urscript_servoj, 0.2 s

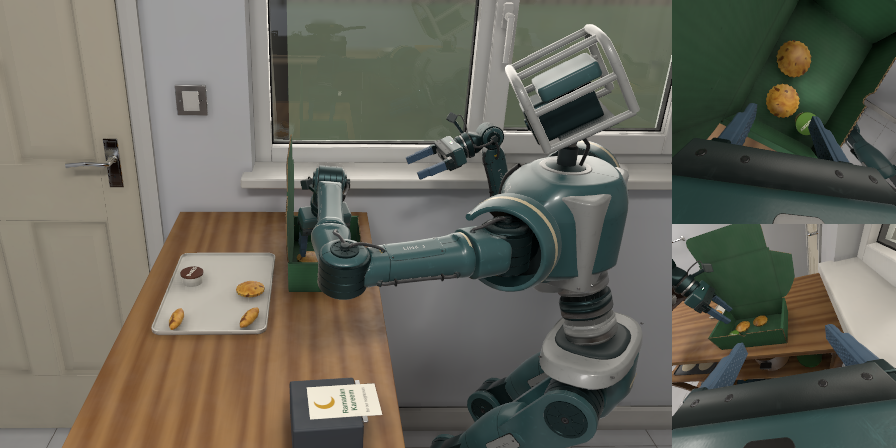R joints 31 18 5 134 -121 95 -4, 451 -148 202, 66 65 -38, 70 -71 -1, 110. L joints 88 56 -79 108 -94 80 17, 494 212 92, 28 -21 -94, -57 -82 1, 73. Torso joints 326. Base. Camera -314 1252 765, 54 -73 -42, -80 -60 1
servoj([0.5398, 0.3182, 0.0825, 2.3455, -2.1095, 1.6525, -0.0635]) # right
rq_move(0) # right
servoj([1.5341, 0.9842, -1.3769, 1.8920, -1.6320, 1.3898, 0.2999]) # left
rq_move(85) # left
set_torso([0.326])
set_base([0.000, 0.000, 0.0000])

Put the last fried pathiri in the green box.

servoj([0.5401, 0.3182, 0.0819, 2.3460, -2.1102, 1.6531, -0.0626]) # right
servoj([1.5000, 1.2069, -1.3184, 2.0393, -1.5588, 1.3058, 0.1682]) # left
rq_move(69) # left
